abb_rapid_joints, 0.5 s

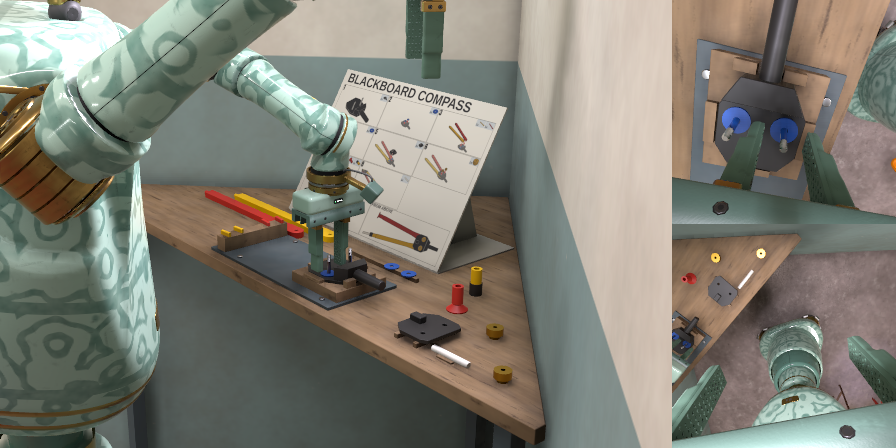R joints 140 17 -105 76 -94 124 -161, 473 -86 444, 0 0 -100, -10 -100 0, 110. L joints 90 57 -104 113 103 -87 23, 424 275 54, 0 1 -100, -87 -49 0, 36. Torso joints 327. Base. Camera 169 -1223 662, 17 93 -34, 98 -17 0
T_ROB_R: MoveAbsJ [139.8,17.2,-104.9,75.6,-93.7,123.6,-161.2], vmax, fine, tool0;
T_ROB_R: g_MoveTo 110.0;
T_ROB_L: MoveAbsJ [89.6,57.5,-104.1,113.1,102.8,-87.0,22.5], vmax, fine, tool0;
T_ROB_L: g_MoveTo 35.8;
Set_torso [327.3];
Set_base [0.0,0.0,0.0];

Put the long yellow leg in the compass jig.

T_ROB_L: MoveAbsJ [93.1,68.1,-100.9,109.7,110.5,-91.9,8.9], vmax, fine, tool0;
Set_base [-0.1,-0.2,0.0];
